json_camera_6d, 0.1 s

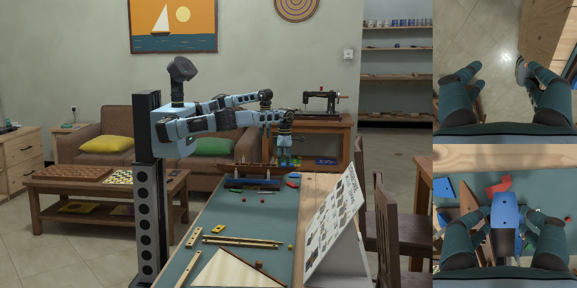R 313 87 2066, 2 97 22, -24 22 -95, 43, tips 19 -30 130, 19 30 131, -19 33 131, -19 -33 131. L 275 -56 2529, 2 97 22, -20 22 -95, 74, tips 19 45 131, 19 -45 131, -19 -45 131, -19 45 131. Base. Camera 687, -2 -97 -23
{"right": {"position": [0.313, 0.087, 2.066], "rotation": [0.971, 0.032, -0.238, -0.239, 0.223, -0.945], "gripper": 0.043, "thumb": [0.019, -0.030, 0.130], "index": [0.019, 0.030, 0.131], "middle": [-0.019, 0.033, 0.131], "ring": [-0.019, -0.033, 0.131]}, "left": {"position": [0.275, -0.056, 2.529], "rotation": [0.980, 0.025, -0.196, -0.197, 0.223, -0.955], "gripper": 0.074, "thumb": [0.019, 0.045, 0.131], "index": [0.019, -0.045, 0.131], "middle": [-0.019, -0.045, 0.131], "ring": [-0.019, 0.045, 0.131]}, "base": [0.000, 0.000, 0.000]}

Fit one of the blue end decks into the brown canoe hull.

{"right": {"position": [0.307, 0.046, 2.117], "rotation": [0.974, 0.030, -0.225, -0.226, 0.225, -0.948], "gripper": 0.040, "thumb": [0.019, -0.029, 0.130], "index": [0.019, 0.027, 0.130], "middle": [-0.019, 0.026, 0.130], "ring": [-0.019, -0.026, 0.130]}, "left": {"position": [0.275, -0.056, 2.529], "rotation": [0.980, 0.024, -0.197, -0.197, 0.224, -0.954], "gripper": 0.074, "thumb": [0.019, 0.045, 0.132], "index": [0.019, -0.045, 0.131], "middle": [-0.019, -0.045, 0.131], "ring": [-0.019, 0.045, 0.131]}, "base": [0.000, 0.000, 0.000]}
